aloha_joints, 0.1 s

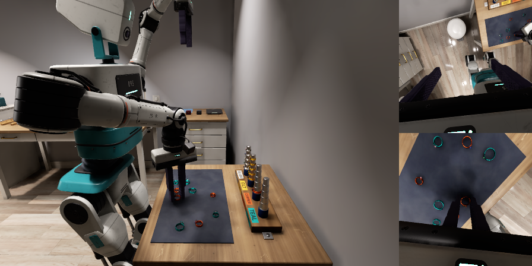R joints 100 55 -114 124 86 -73 125, 363 -221 23, 0 0 -100, -82 -57 0, 23. L joints 168 20 -130 70 155 -115 38, 340 180 514, 0 0 -100, 0 -100 0, 128. Torso joints 362. Base. Camera 511 -769 420, -12 94 -31, 99 12 -2
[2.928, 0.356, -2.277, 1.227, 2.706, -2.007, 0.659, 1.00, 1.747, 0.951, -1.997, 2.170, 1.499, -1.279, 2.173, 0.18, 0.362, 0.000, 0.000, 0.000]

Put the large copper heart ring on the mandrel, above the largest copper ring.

[2.927, 0.356, -2.277, 1.223, 2.706, -2.010, 0.658, 1.00, 1.821, 0.943, -1.952, 2.135, 1.605, -1.344, 2.006, 0.00, 0.361, 0.000, 0.000, 0.000]
